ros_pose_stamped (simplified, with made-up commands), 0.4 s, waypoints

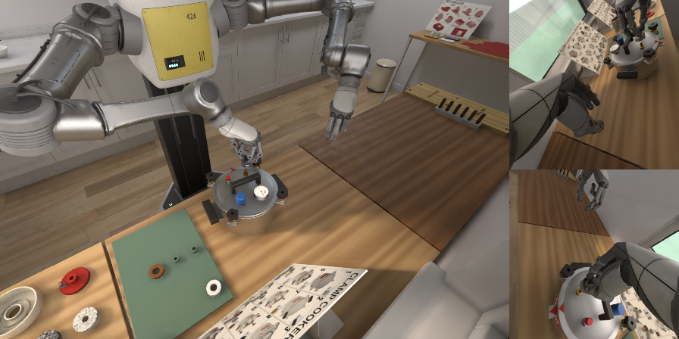R 516 -22 211, 0 1 -100, 72 69 0, 9, tips 17 38 134, 26 62 135, 7 64 135, -11 46 60. L 603 271 232, 0 0 -100, -57 82 0, 32, tips 15 -27 135, 26 -74 136, 7 -75 136, -11 -43 71. Base. Camera 956 -342 703, -55 44 -71, 61 79 2
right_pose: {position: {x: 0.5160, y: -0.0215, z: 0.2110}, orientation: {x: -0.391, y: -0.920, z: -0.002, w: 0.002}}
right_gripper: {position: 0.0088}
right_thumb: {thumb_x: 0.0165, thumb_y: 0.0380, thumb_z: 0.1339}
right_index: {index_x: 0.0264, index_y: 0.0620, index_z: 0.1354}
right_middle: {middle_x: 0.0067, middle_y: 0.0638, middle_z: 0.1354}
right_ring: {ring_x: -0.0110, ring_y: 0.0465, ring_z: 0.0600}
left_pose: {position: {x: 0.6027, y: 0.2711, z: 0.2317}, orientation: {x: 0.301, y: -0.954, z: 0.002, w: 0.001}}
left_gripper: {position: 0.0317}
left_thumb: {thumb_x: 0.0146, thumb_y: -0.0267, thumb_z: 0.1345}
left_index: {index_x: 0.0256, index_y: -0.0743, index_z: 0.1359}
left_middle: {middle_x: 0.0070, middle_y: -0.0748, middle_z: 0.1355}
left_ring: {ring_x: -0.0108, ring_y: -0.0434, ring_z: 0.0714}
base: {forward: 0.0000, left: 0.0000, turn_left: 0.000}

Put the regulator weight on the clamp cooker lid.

right_pose: {position: {x: 0.5158, y: -0.0233, z: 0.2092}, orientation: {x: -0.391, y: -0.920, z: -0.002, w: 0.002}}
right_gripper: {position: 0.0000}
right_thumb: {thumb_x: 0.0165, thumb_y: 0.0539, thumb_z: 0.1281}
right_index: {index_x: 0.0237, index_y: 0.0542, index_z: 0.1324}
right_middle: {middle_x: 0.0067, middle_y: 0.0560, middle_z: 0.1313}
right_ring: {ring_x: -0.0110, ring_y: 0.0463, ring_z: 0.0603}
left_pose: {position: {x: 0.6027, y: 0.2712, z: 0.2317}, orientation: {x: 0.301, y: -0.954, z: 0.002, w: 0.001}}
left_gripper: {position: 0.0316}
left_thumb: {thumb_x: 0.0144, thumb_y: -0.0268, thumb_z: 0.1345}
left_middle: {middle_x: 0.0070, middle_y: -0.0747, middle_z: 0.1355}
left_ring: {ring_x: -0.0108, ring_y: -0.0434, ring_z: 0.0715}
base: {forward: -0.0001, left: -0.0001, turn_left: 0.000}
